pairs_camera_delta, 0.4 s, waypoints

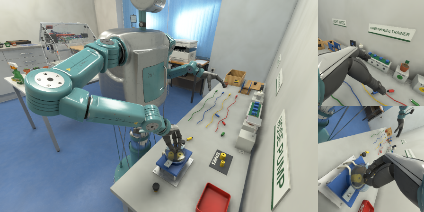R 71 176 632, 30 91 29, 51 -41 76, 12, tips 15 31 124, 23 59 125, 6 58 126. L 389 -125 1002, 31 91 -29, -94 23 -26, 96, tips 15 12 123, 21 -106 124, 4 -106 125. Base. Camera 575, 4 -87 -49

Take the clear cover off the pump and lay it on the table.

R: position x=+0 y=-9 z=-6 grip=-12 thumb thumb_x=+0 thumb_y=+9 thumb_z=-3 index index_x=-1 index_y=-5 index_z=-1 middle middle_x=+0 middle_y=-5 middle_z=-3 | L: position x=+0 y=+0 z=+0 | base forward=+0 left=+0 turn_left=+0.0
